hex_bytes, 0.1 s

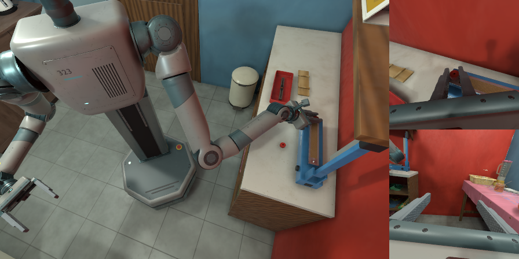R -649 764 127, 87 7 -49, -49 0 -87, 128. L 530 750 524, 87 45 18, 20 0 -98, 25. Base. Camera 841, -5 84 54, 100 6 0

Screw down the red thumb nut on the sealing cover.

8008008008008008000008057FB80B737801868FFF800800800
